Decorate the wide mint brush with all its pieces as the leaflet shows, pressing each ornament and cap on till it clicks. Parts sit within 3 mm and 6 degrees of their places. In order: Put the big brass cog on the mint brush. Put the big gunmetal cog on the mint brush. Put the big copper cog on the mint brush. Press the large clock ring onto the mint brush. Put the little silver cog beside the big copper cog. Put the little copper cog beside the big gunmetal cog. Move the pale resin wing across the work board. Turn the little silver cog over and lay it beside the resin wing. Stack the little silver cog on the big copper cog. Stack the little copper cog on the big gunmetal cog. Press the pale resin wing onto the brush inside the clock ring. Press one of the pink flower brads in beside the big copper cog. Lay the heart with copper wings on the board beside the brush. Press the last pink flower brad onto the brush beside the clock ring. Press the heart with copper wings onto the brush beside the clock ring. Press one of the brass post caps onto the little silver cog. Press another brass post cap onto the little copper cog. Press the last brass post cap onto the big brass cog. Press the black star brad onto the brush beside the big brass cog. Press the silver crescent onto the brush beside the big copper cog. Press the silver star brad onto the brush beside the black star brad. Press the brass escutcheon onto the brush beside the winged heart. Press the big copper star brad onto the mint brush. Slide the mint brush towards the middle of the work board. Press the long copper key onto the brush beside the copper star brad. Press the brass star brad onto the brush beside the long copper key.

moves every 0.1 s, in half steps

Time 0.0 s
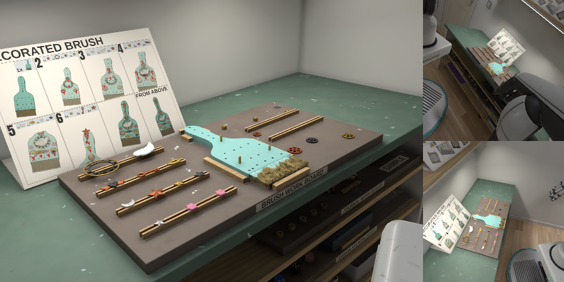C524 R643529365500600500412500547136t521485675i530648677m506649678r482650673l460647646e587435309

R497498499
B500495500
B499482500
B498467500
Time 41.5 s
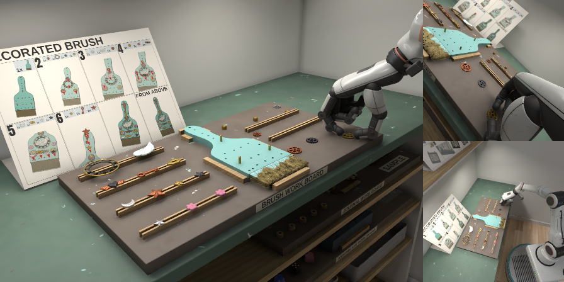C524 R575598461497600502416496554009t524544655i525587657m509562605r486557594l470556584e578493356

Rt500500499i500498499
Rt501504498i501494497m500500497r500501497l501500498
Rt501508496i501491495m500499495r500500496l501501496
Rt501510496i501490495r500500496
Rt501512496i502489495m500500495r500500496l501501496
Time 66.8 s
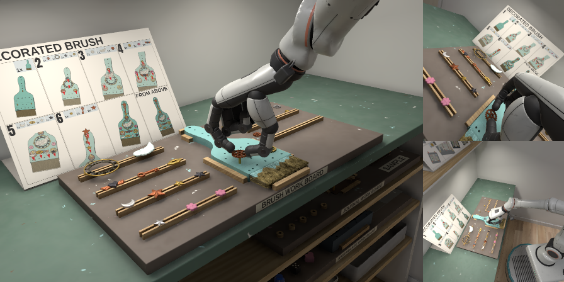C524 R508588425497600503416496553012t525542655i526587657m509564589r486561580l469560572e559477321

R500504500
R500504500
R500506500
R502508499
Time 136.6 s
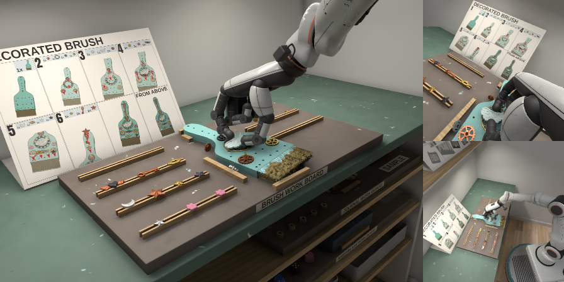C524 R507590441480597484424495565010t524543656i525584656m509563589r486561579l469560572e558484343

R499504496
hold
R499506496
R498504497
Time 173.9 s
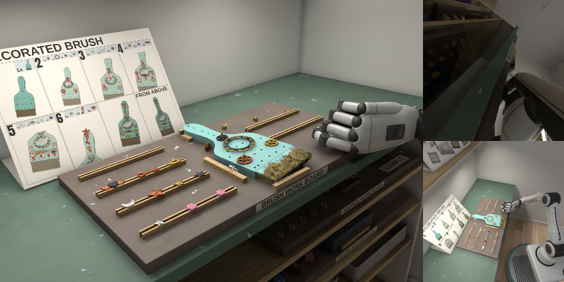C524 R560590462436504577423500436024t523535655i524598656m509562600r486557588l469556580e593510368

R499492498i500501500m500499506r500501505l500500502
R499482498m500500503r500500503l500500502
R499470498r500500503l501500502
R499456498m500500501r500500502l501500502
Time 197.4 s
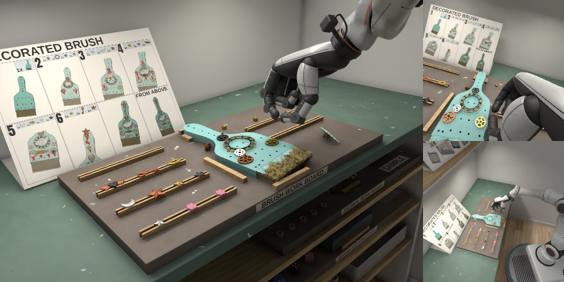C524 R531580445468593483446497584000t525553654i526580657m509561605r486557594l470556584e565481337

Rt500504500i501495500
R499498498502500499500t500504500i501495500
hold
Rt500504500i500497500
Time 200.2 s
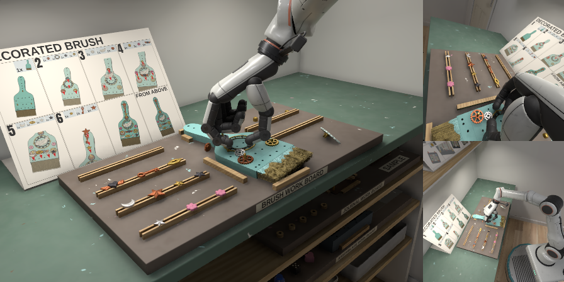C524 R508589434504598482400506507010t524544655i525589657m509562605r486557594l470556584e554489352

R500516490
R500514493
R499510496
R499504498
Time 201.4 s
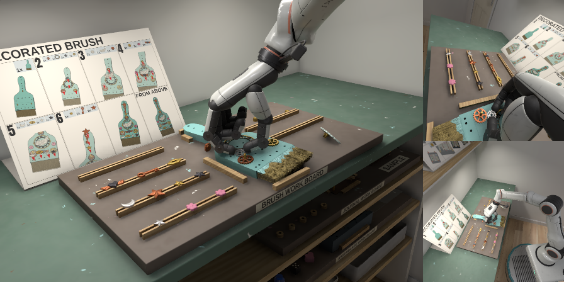C524 R508592433504598482400506507004t524547655i525584657m509561605r486557594l470556584e554489353

Rm500500496r500500496l500500496
Rt501505499i501496499m500500495r500500496
Rt501505498m500500495r500500496l501501496
Rt501506498m500500495r500500496l501501497
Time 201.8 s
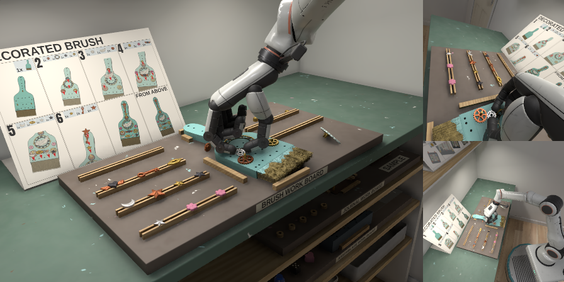C524 R508593433504598482400506507004t524547655i526583656m509562600r486557590l469556580e554489353

Rt501507497i501495498m500500496r500500496l501501497
Rt501508497m500500496r500501496l500501497
Rt501506498i500495498m500500496r500501496l500501497
Rt501504498i500497499m500501496r500501496l500501497
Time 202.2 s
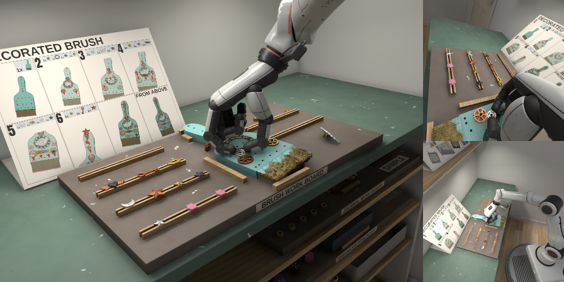C524 R508592433504598482400506507003t525548655i526583656m509562594r486558584l469558576e554489353

R500494500r499501497
R500488500m500501499r499502499
R501480497
R501476497
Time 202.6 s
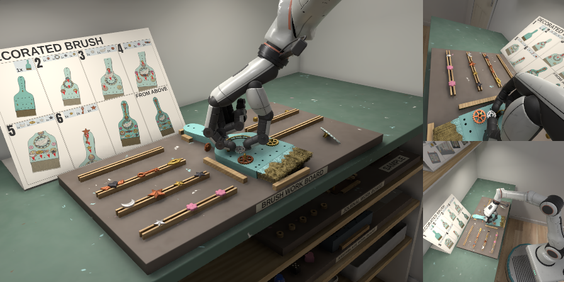C524 R508590433504598482400506507004t525548655i526583657m509563592r486559582l469558574e554489352

R500474500
R500472500
R501476497
R501484497
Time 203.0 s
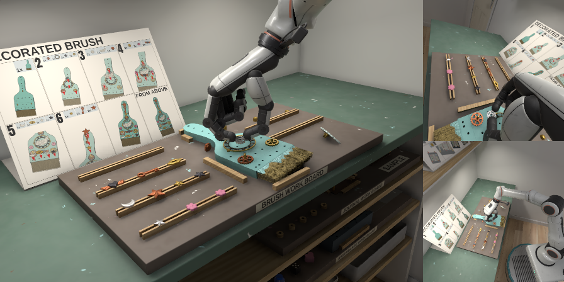C524 R508585433504598482400506507004t525548655i526583657m509563592r486560582l469558574e555488350

R501492497
hold
R500498500
hold
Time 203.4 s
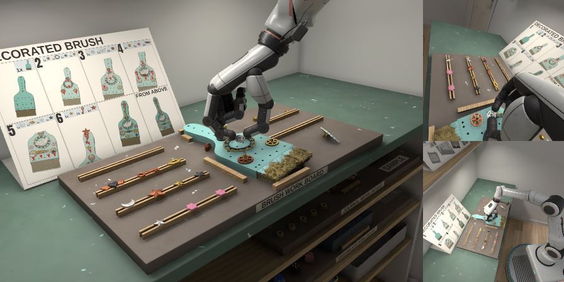C524 R508584433504598482400506507004t525548655i526583657m509563592r486560582l469558574e555488350

R502498499499502498500
R506498501498508494500
R512500507495514489500
R521500513493522486500
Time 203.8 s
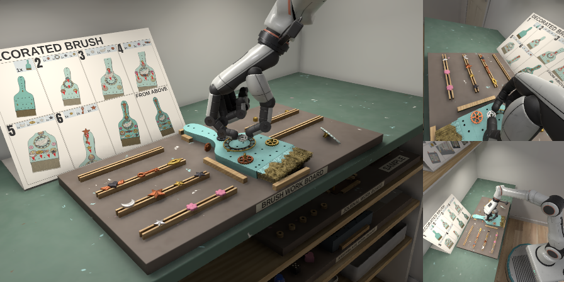C524 R510584434508597478402512515004t525548655i526583657m509563592r486560582l469558574e555488351

R530500519492528481500t500505498r500501499
R536500521492532481500
R537500523492532484500t501506498i500496499m500501499
R539498522491534487500t501507497m500501498r500501498l500501499
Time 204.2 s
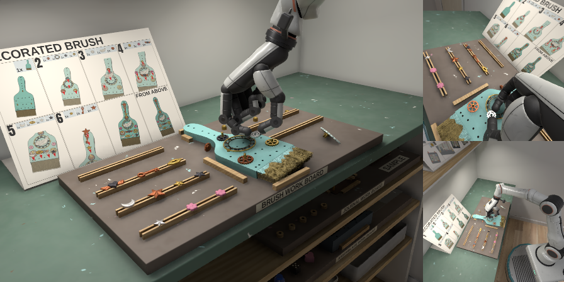C524 R518585438514594468410526536004t524548655i525583657m509563592r486560582l469558574e555489353

R539498522492534488500i501495498
R540500523492534488500t501507497i501493497m500500498l500501498
R540500523493534490500t501508496i501492496
R542498522493536490500r500500499
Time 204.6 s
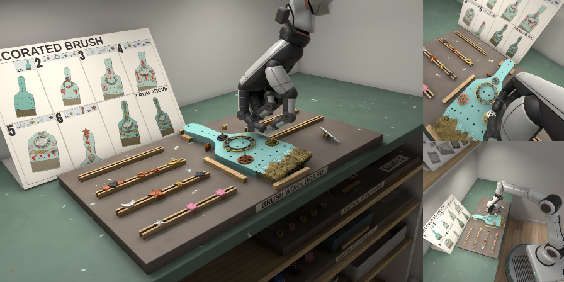C524 R527585443511590458425535557004t524548655i525583657m509564589r486561580l469559572e557491355

R542498520493536493500
R541500521493534493500
R541500521493536493500
R541498521492536496500
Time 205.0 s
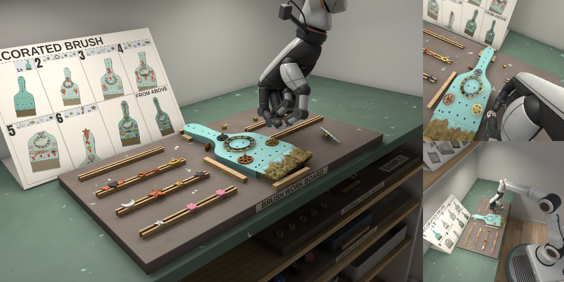C524 R535585448502587450445542572004t524548655i525583657m509564589r486561580l469559572e560492357

R541498521492536496500
R540500519492536496500
R538500517493536497500
R540500516492536498500
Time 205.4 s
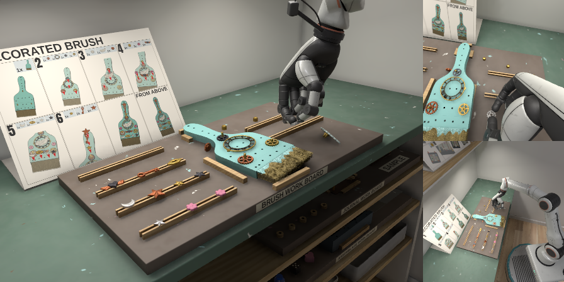C524 R543585452489583446467548581004t524548655i525583657m509564589r486561580l469559572e563494360

R538500517492536498500
R538500517492536498500
R537498516491536501500
R536498514491536501500
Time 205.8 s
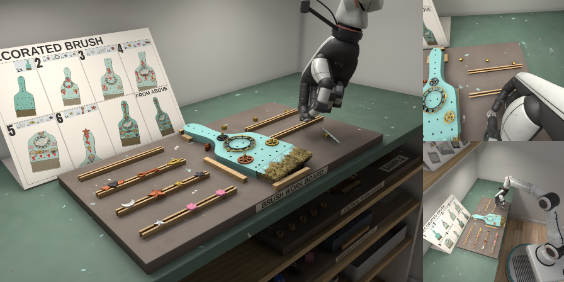C524 R551584456473579445490554583004t524548655i525584657m509564589r486561580l469559572e567496362

R533500514491534501500
R533500514489534502500
R533500514489536502500
R532500512491536504500
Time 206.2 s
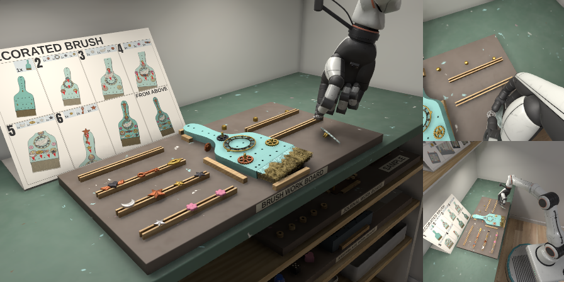C524 R558585460457574449511561578004t524548655i525584657m509564589r486561580l469559572e570498364

R531500510491534504500
R530498509489534505500
R527496508489536505500t502507497i502493496
R527496508489534505500t502508497
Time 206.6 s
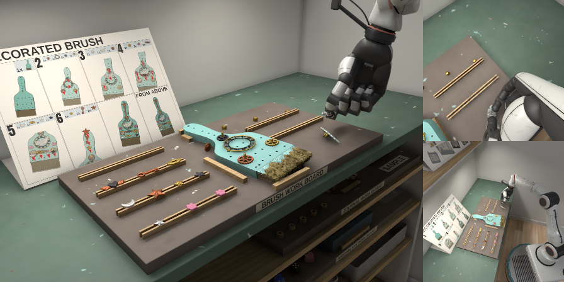C524 R562584462442568455526567569004t524548655i525583657m509564589r486561580l469559572e574500365

R526496506487534506500
R524498508487534506500
R523496506488534508500
R522494504487534509500
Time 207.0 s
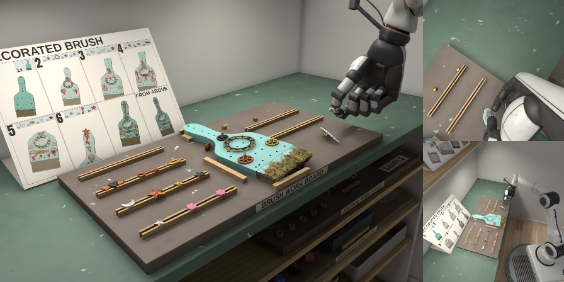C524 R568583465427560468540576552004t525548655i526583657m509564589r486561580l469559572e578501366

R521494503485534510500
R518494502487532509500
R518494502485532510500
R516494502485532510500
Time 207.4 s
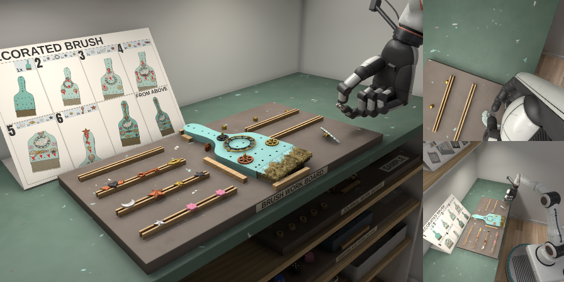C524 R572582466416551482544584532004t525548655i526583657m509564589r486561580l469559572e581502366

R513496501483532511500t501507497i500493497
R512494499483532511500t501508496
R512496499483530511500
R509496499482530512500
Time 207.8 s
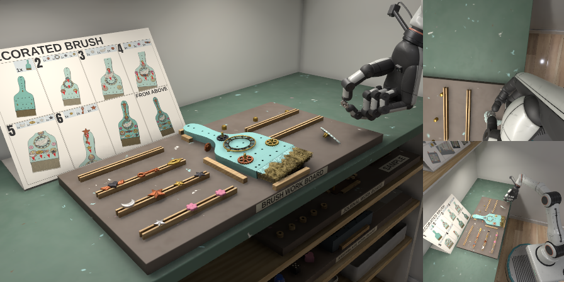C524 R574580467409542497542590510004t525548655i525583657m509564589r486561580l469559572e583503366

R509498499480530514500
R508498497481528515500
R505498497481526515500
R505500497480526514500
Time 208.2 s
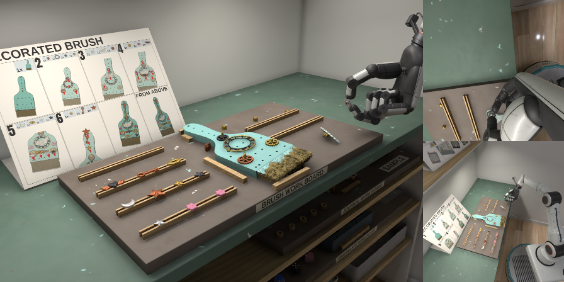C524 R575580468406533512531594489004t525548655i525583657m509564589r486561580l469559572e586504366

R502500496479526515500
R501500494478526517500
R501502494478526517500
R501502494477526516500
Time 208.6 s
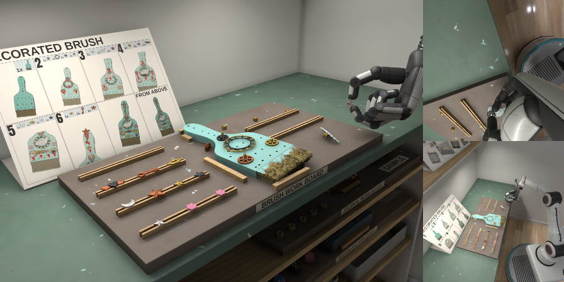C524 R576580468407524526515593468004t525548655i525583657m509564589r486561580l469559572e588505366

R498500494477524516500
R497500495478524517500
R497500495478522517500
R498500494476522519500
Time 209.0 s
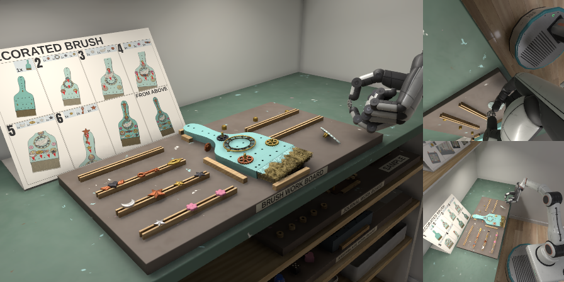C524 R576580468410518539496587451004t525548655i525583657m509564589r486561580l469559572e590505366

R498500494476522519500
R498502494475520520500
R497502495475518520500
R498502497475520520500
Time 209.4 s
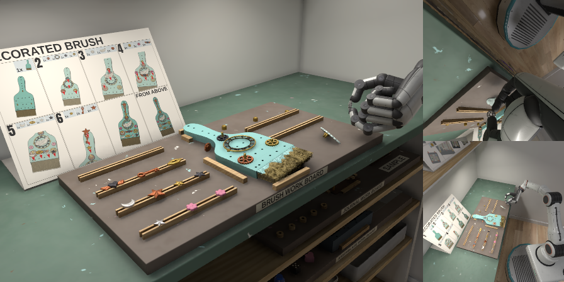C524 R576580468415514551475574437004t525548655i525583657m509564589r486561580l469559572e592507366

R497500495475520520500
R497504495476518521500
R498508497476516521500
R498510497473516521500
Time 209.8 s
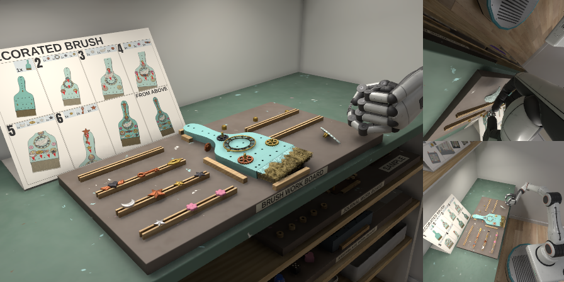C524 R576581468421513560456555429004t525548655i525583657m509564589r486561580l469559572e594509367

R497510495473516521500
R497512495474514522500
R498514497474514522500
R499514498474514522500
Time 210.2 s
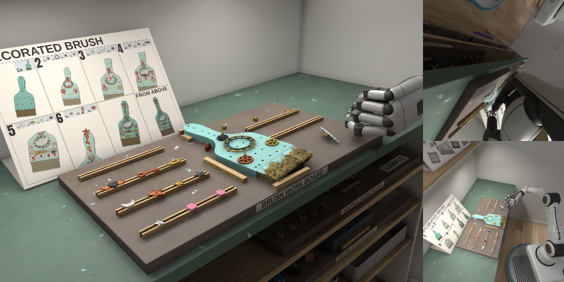C524 R576584468426513566440532426004t525548655i525583657m509564589r486561580l469559572e597512369

R498514497474512522500
R498514497475512524500
R496512498475512524500
R496512498479508519500
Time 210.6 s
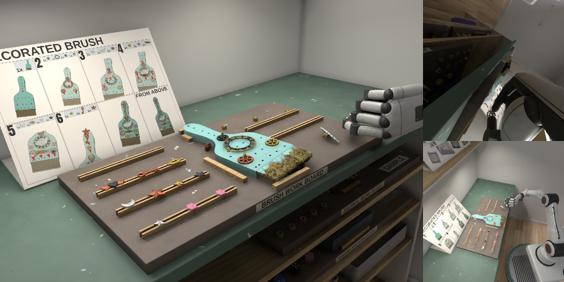C524 R576587468430514570430506428004t525548655i525583657m509564589r486561580l469559572e599517371

R498506497485506513500
R499504498493504507500
hold
Rt501507497
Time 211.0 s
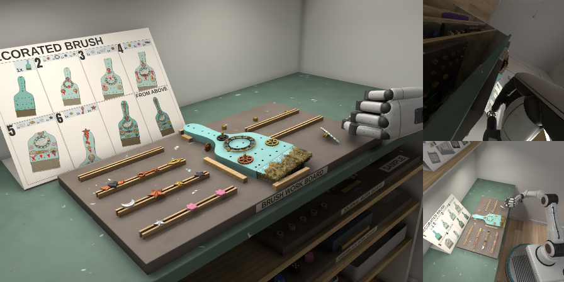C524 R576588468430514571429499430004t525548655i525583657m509564589r486561580l469559572e600518371

Rt501504498i501496498
Rm500500501l501500501
Rm500500502r500500501l501499502
Rr500500502
R498496497m500500502r500499502
hold
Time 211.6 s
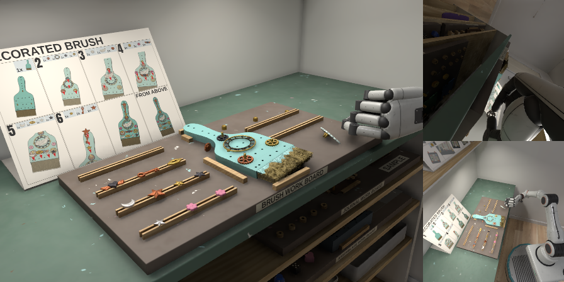C524 R576588468430514570429500430004t525548655i526583657m509564591r486560582l469558574e600518371

hold
hold
R498510501
R498522501
